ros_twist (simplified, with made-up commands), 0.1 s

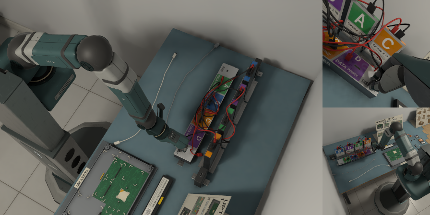R 130 -536 60, 7 -2 -100, 1 -100 2, 0, tips 11 36 125, 17 52 126, 6 44 66. Base. Camera -303 -807 1431, 36 28 -89, 49 -87 -7

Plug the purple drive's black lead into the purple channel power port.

twist: {linear: {x: -0.009, y: -0.003, z: 0.004}, angular: {x: -0.05, y: 0.19, z: 0.20}}
gripper: {position: 0.000}
thumb: {thumb_x: 0.000, thumb_y: 0.000, thumb_z: 0.000}
index: {index_x: 0.000, index_y: 0.000, index_z: 0.000}
middle: {middle_x: 0.000, middle_y: 0.000, middle_z: 0.000}
cmd_vel: {linear: {x: 0.000, y: 0.000}, angular: {z: 0.00}}
